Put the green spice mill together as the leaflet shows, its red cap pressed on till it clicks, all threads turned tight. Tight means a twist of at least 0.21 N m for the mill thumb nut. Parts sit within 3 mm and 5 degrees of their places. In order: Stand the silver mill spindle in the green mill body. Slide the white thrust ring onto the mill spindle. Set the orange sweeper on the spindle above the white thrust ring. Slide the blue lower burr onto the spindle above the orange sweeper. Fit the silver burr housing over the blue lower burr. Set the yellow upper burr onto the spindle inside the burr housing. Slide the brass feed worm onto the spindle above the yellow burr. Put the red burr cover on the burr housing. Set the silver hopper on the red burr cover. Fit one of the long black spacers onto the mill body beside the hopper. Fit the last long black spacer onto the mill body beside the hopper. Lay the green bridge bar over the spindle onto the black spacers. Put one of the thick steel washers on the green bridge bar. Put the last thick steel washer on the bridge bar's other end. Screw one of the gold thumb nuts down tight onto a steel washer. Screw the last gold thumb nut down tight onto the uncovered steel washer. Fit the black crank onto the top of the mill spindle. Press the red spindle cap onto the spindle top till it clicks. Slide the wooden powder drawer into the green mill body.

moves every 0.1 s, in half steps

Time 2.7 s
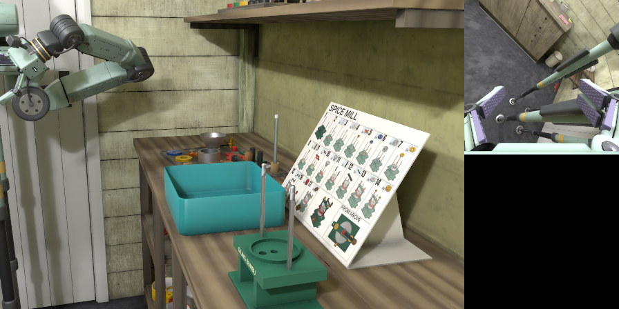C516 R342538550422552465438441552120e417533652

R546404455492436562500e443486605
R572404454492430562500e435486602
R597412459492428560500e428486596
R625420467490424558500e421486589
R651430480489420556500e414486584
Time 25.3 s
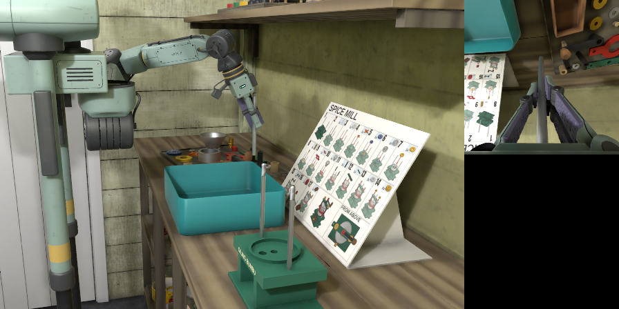C516 R514568586542590509479499598011e406532609

R441472407e472476484
R445470409e478474485
R445470405498502502500e486470484
R448470402e496470486
R450470400500502500500e520488499
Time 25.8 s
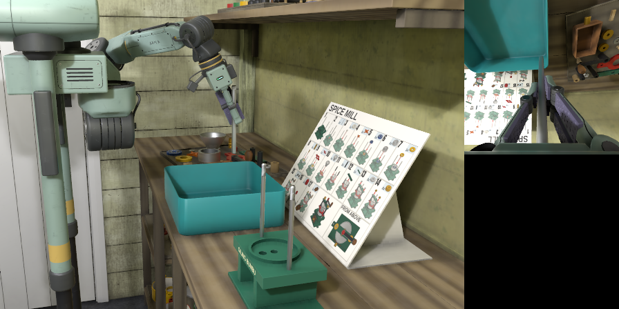C516 R500560561542590509480499598011e401525605

R454470401500502500500e531486502
R456472399e549478502
R460474394498502502500e580478507
R463476392e597472503
R469478391498502500500e614464491
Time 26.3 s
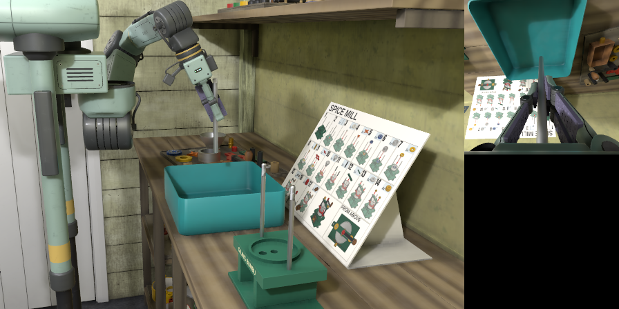C516 R489553534542590509481499598011e417519605

R473482393498502500500e628458477
R479486390e640454461
R485488389498502500500e643450440
R490492394e632454428
R494494398498502500500e638470417
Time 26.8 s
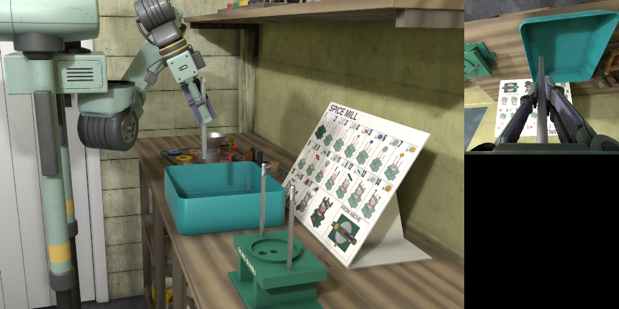C516 R484550506542590509482499598011e451506593

R503496401e653492405
R511494400498502500500e650504389
R516496395500502500500e631506377
R522496394500504500500e604508377
R532496391e583510380
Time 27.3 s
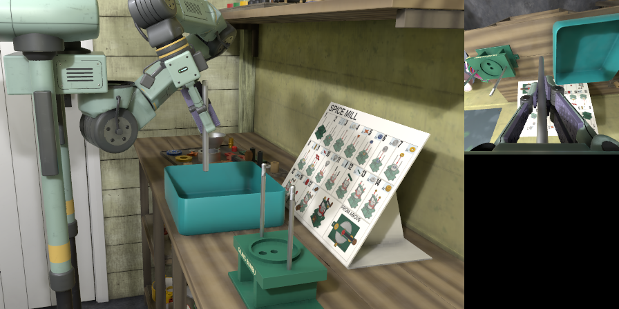C516 R488549479541591508484499599011e486506563

R540498392e562510389
R549500397498502498500e545510401
R555500402e542520408
R564504405498504498500e543534412
R569510412e532530423
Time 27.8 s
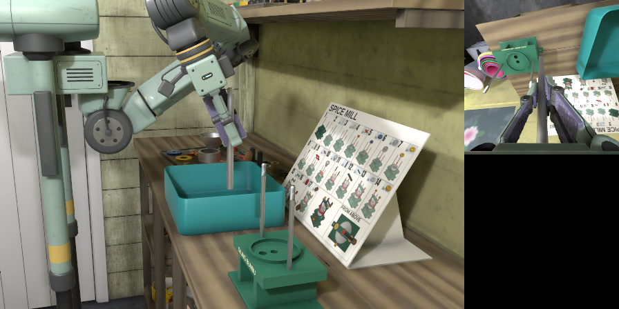C516 R502550453541591507485499599011e499510536

R574512417e519520433
R574514421e512516440
R566520435498504498500e509516450
R550530453
R531538474
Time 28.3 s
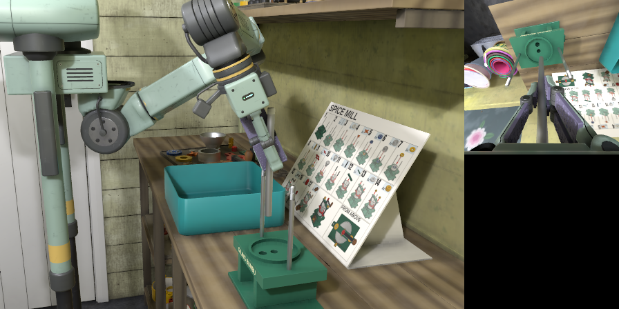C516 R517556436542591507486499599011e503515520

R515544490
R506542499
R502530502
R500518502
R500508500
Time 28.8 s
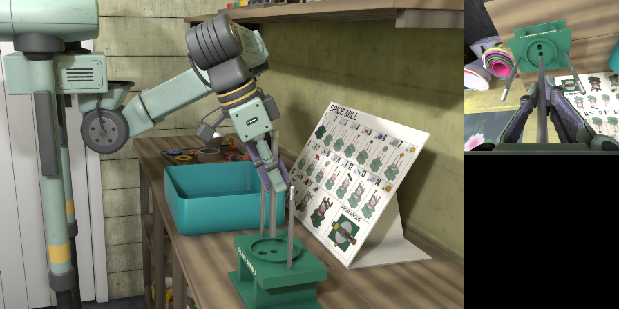C516 R519564435542591506487499599011e505520520

R500504500
hold
hold
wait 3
R502508500501500496500
R506518499503500490500
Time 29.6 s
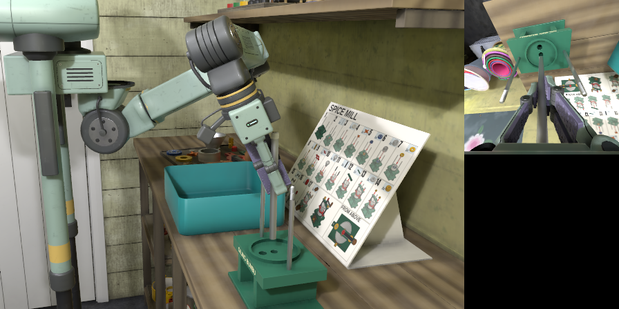C516 R519565435543590506487499599011e506520520

R506522497505500489500
R504522499503500494500e499498494
R502518500501500496500e500498498
R500514500
R498510498
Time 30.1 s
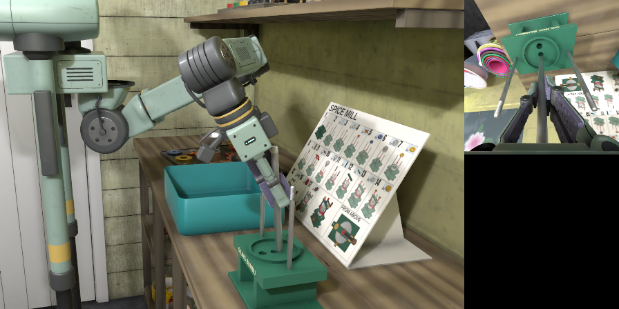C516 R520570435549587508486498599011e506521519

R500506500
R500506500
hold
hold
R500492500498500502500
R498480500499500504500
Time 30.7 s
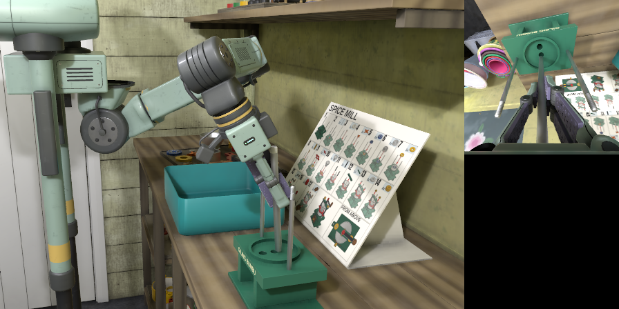C516 R520570435548587508487498599011e506521519

R496472503497500508500
R494474503497500508500
R496482503499500508500
R496488501
R498494498498500502500
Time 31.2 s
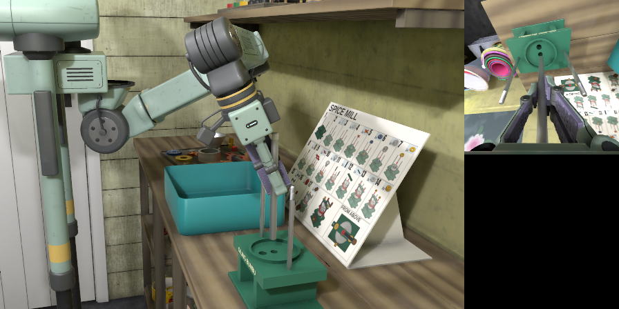C516 R519565435543590507487499599011e505520520

R498496500
R500498500500500502500
R500498500
R500498500500500500500
hold
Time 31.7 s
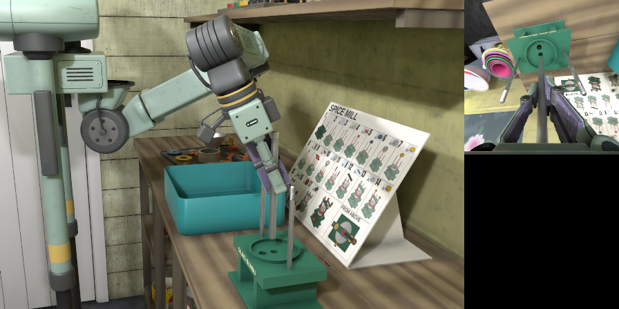C516 R519564435542591506487499599011e506520520

hold
hold
R504510499501500496500
R506520499503500490500e497496494
R506524497505500489500e497496492
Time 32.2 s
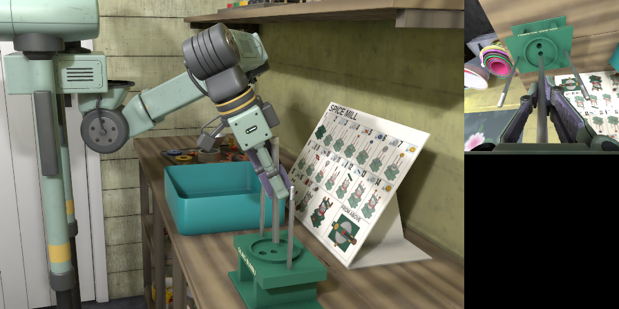C516 R520567435546588508487498599011e505520520

R504522497503500492500e499500492
R502518500e501504496
R500516500
R500510500
hold
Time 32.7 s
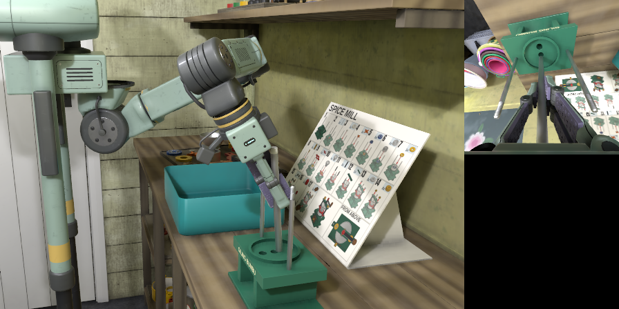C516 R520570435549587509487498599011e506521519

hold
hold
R500506500
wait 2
R500492500
R498480500499500504500
R496472503497500508500
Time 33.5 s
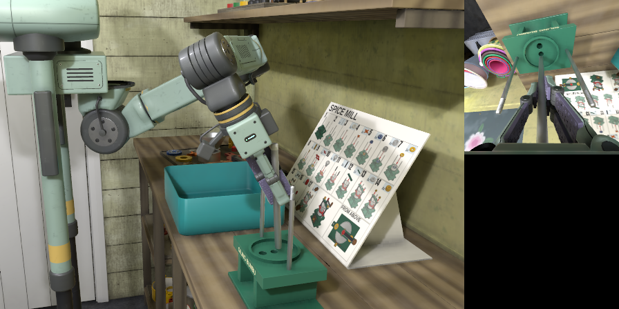C516 R520568435547588508487498599011e505520519

R494472503497500510500
R494482501497500508500
R496490499
R498494500500500502500
R498494500500500502500
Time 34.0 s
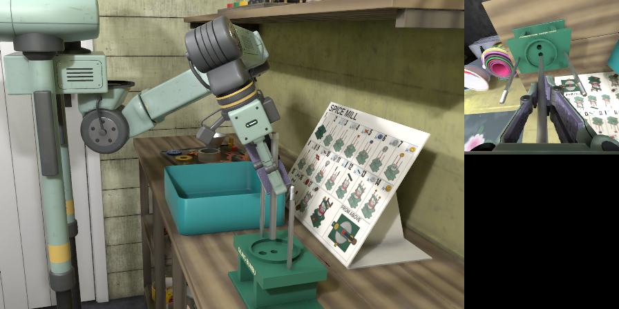C516 R519565435542590507487499599011e505520520

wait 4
R500500500
hold
hold
R504508499501500494500
R508518499503500490500
R508524499503500490500
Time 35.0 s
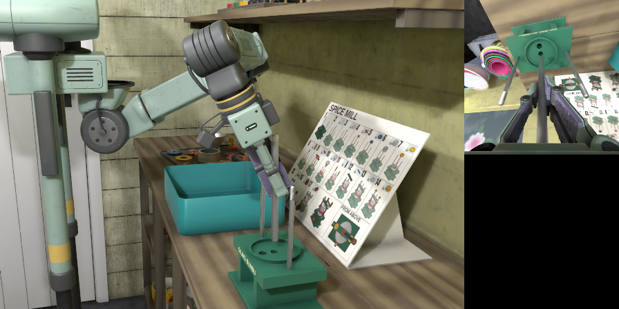C516 R519566435545589507487498599011e505520519

R506524499503500494500e499498494
R502520500501500496500
R500514500
R500510500
hold
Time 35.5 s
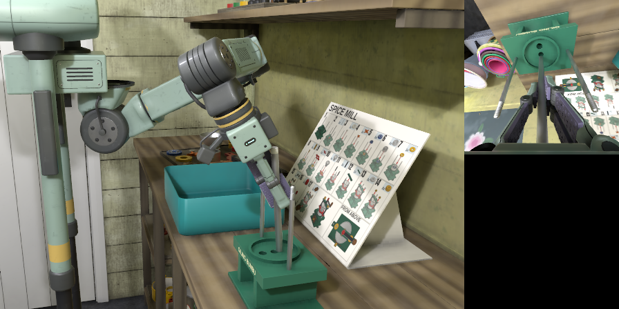C516 R520570435549587508487498599011e506520519

R500508500
hold
hold
R500494500
R498480500499500504500
R496472501497500508500
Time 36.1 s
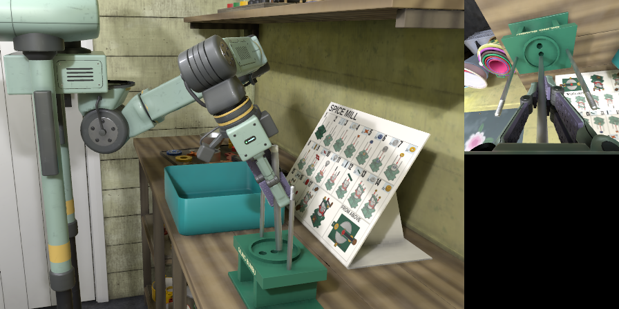C516 R520569435548587508487498599011e505520519

R492472503497500510500
R494480503497500508500
R496488501499500504500
R498494500
R498496498500500502500
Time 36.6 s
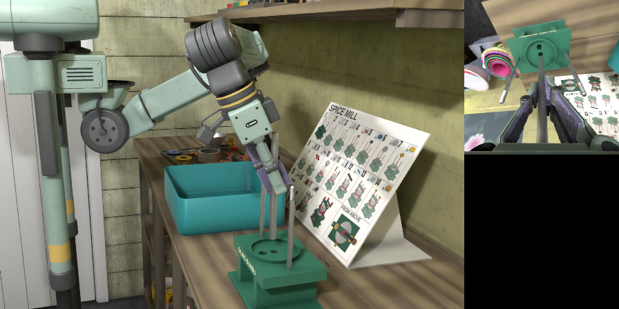C516 R519565435543590507487499599011e505520520

hold
R500498500
hold
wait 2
R502510500501500494500
R504520499503500490500
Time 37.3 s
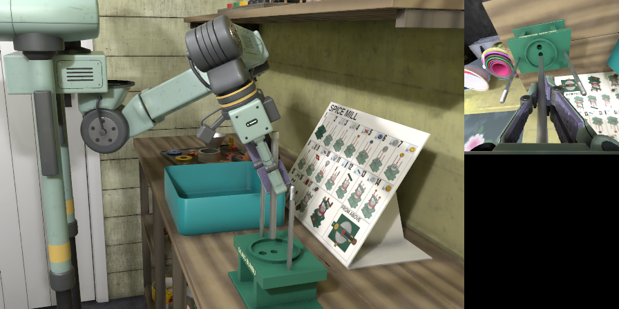C516 R519565435543590507487499599011e505520520

R506524497503500490500e497498494
R504522497503500494500e497498494
R502518500
R500516500
R500510500
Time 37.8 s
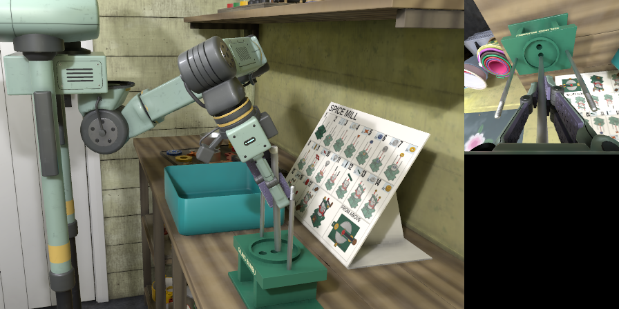C516 R520571435548587509487497599011e505520519

R500506500
R500506500
hold
hold
R500492500
R498480500499500504500
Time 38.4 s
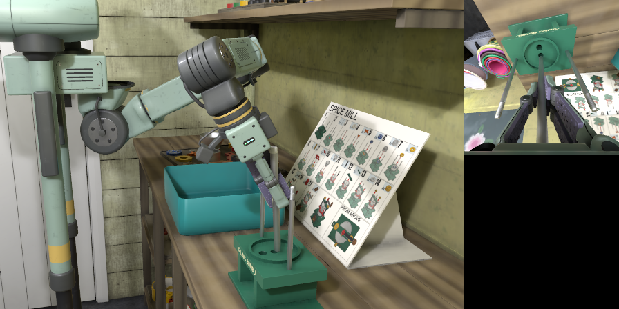C516 R520570435548587509487498599011e505520518

R496472503497500506500
R494474503497500508500
R496480503497500506500
R498488500499500506500
R498494500
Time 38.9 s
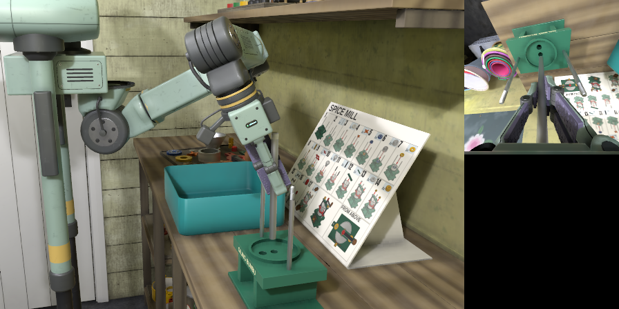C516 R519565435542590507487499599011e505520520

hold
R500496500498500500500
R500498500
hold
hold
hold
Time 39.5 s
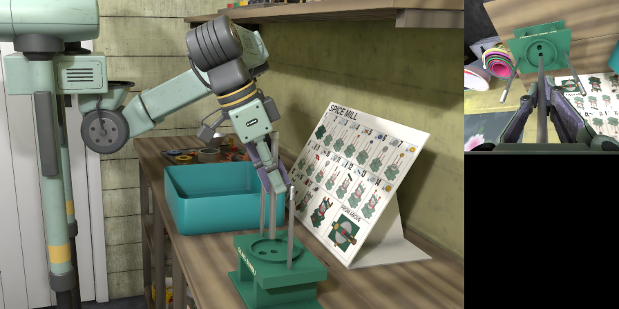C516 R519564435542591506487499599011e505520520

R502508500503500494500
R506518499505500489500
R506524499505500489500e497496494
R504524499501500492500e499498496
R500520500e502502498
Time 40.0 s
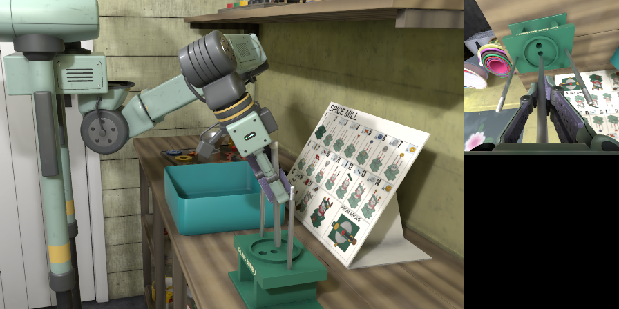C516 R520569435548587508487498599011e505520519

R500516500
R500510500502500500500
hold
hold
R502508502
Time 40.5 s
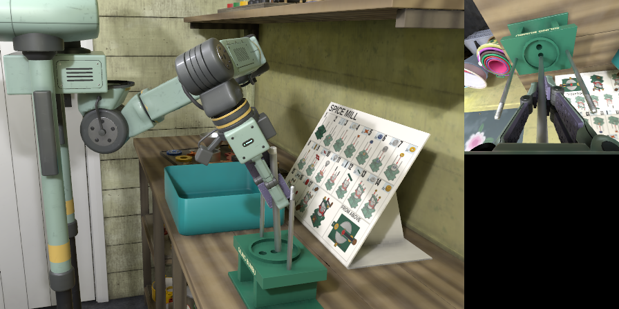C516 R520571435549587509487498599011e505520518

hold
hold
R500494502500500502500
R500480502499500504500
R498470500497500506500
R494472501497500510500
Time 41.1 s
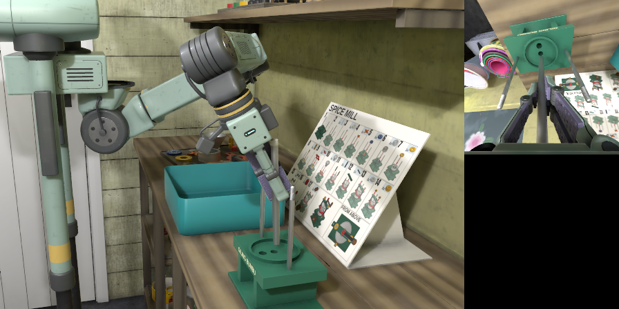C516 R519567435546589507487498599011e505520519

R494482501497500508500
R498488500497500506500
R498494500
R500496500
hold
R500498500
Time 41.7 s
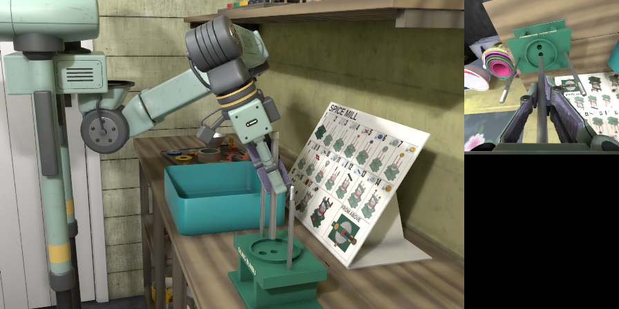C516 R519564435542590506487499599011e505520520

hold
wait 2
R504508497501500496500
R506518497503500490500
R506524497505500489500e497496490
R504522497503500492500
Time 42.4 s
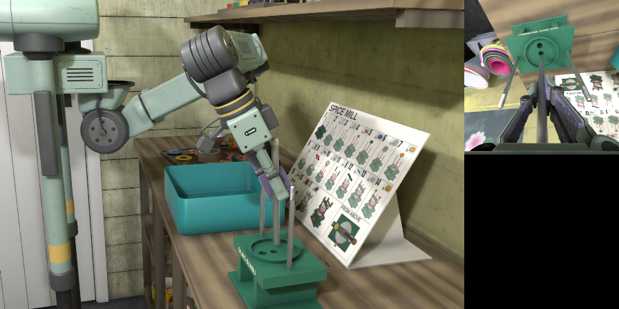C516 R520568435547588508487498599011e505520519

R502518498
R500516500500500498500
R500510500
R500506500
R500506500
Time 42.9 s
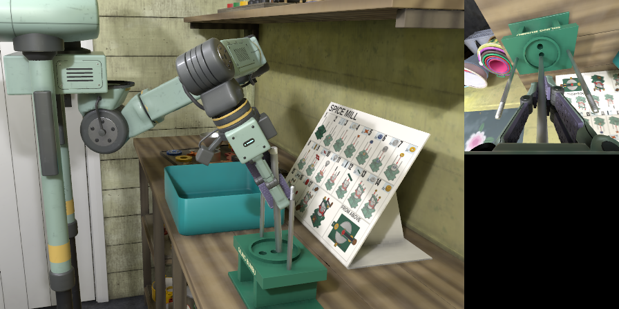C516 R520571434549587508487498599011e505520518

hold
hold
R500492500500500502500
R498480502499500504500
R496470503497500508500
R494472503497500510500
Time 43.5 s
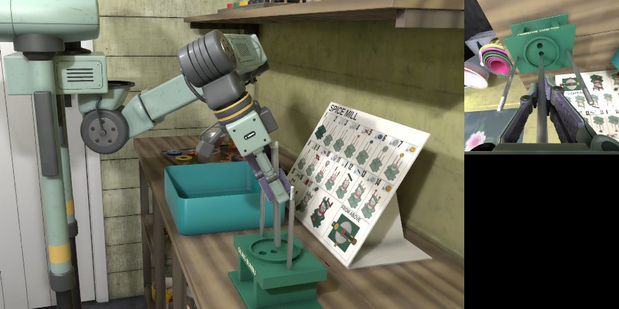C516 R519567435547588507487499599011e505520519

R494482503497500508500
R496488503499500506500
hold
R500496500
hold
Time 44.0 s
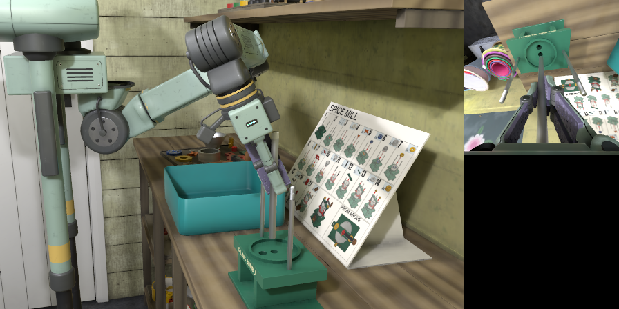C516 R519564435542590507487499599011e505520520

hold
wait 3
R504512497500500502500
R506522497e504506497
R506526497e504506499
R504522499500500502500e504508499
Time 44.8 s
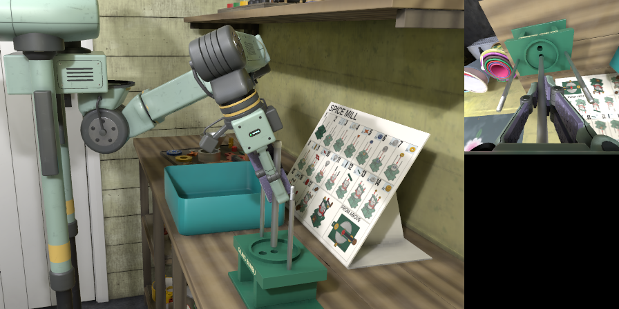C516 R520569435541591507487498599011e506521520

R502518500e504508499
R502514500
R500508500
hold
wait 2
R498500500
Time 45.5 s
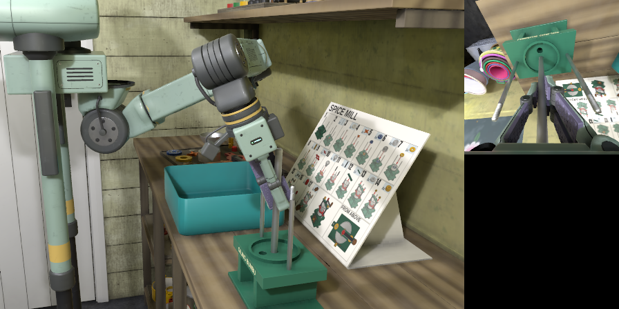C516 R520571435541591507487498599011e507522520

hold
hold
hold
R500508500
R500514500
R500516500
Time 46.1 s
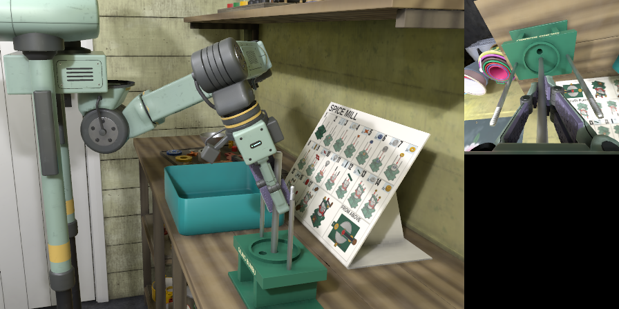C516 R520573435541591507487498599011e507523520

R500512500
R500508500
R500506500500500500517
hold
hold
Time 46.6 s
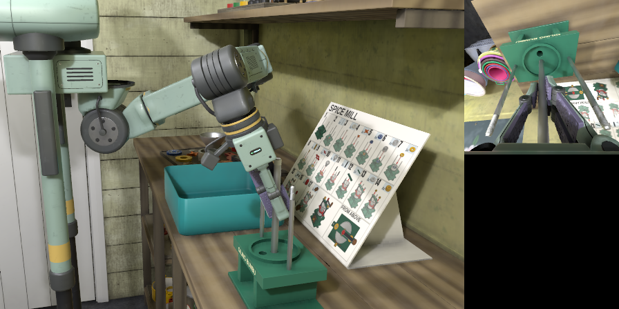C516 R520575435541591507487498599016e508524520

hold
hold
hold
hold
hold
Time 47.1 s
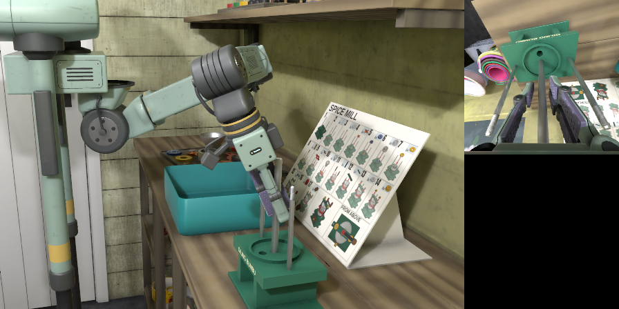C516 R520575435541591507487498599028e508524520

hold
R482496498
R461494495
R434490491e489484479
R421488495500498500510e487478478
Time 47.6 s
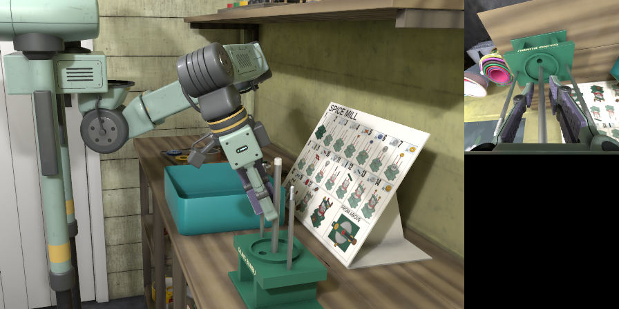C516 R513574434541591507487498599028e507523518

R429488514500498502500
R453494541501496504500
R480502573499494506500
R497506595499494506500
R503508611499492508500e499512611
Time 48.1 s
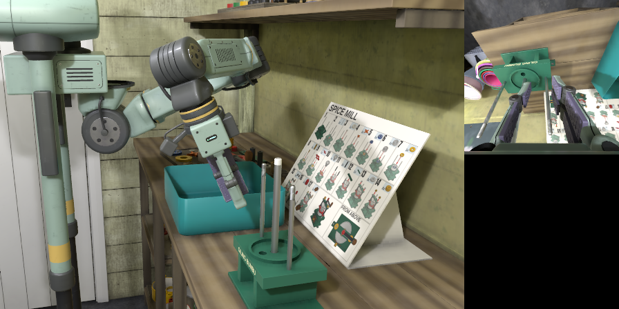C516 R502573447538592508483499599038e506522528

R505508612499492508500e491514616
R505508614499492508500e486522619
R507508614499492508500e480530620
R510508616499492508500e470534619
R510508616499492508500e458532619
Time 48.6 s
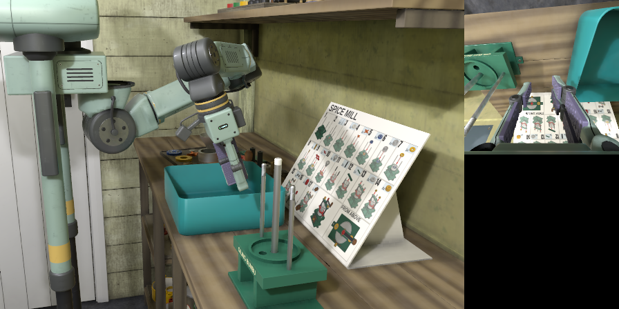C516 R503575476532595508477500597038e502528559

R510508616499492508500e434510622
R509508612499492508500e425510615
R511508614499492508500e412510611
R511508614499492508500e405514602
R513506613499492506500e401520592
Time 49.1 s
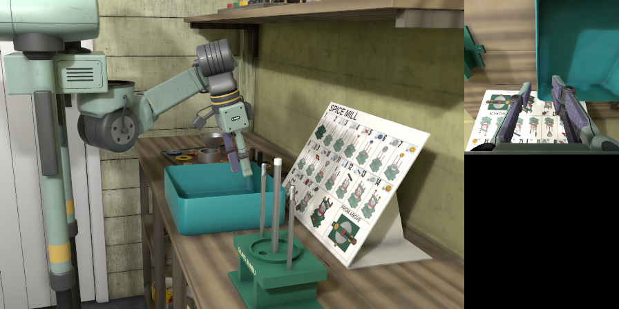C516 R506577506524597508470500595038e482532590

R513508613499492506500e394514581
R515508613499492508500e396516569
R515508611499492508500e395512559
R515508611499492506500e399508544
R515506613499492506500e408516537
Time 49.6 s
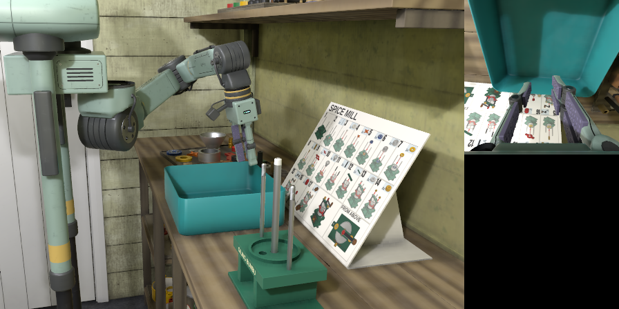C516 R510579536518598507464500593038e454537608

R517506611499494506500e419510525
R519508610499494506500e420498519
R519506610499492504500e435502513
R519506608499492504500e453520512
R521508608499492506500e469520508
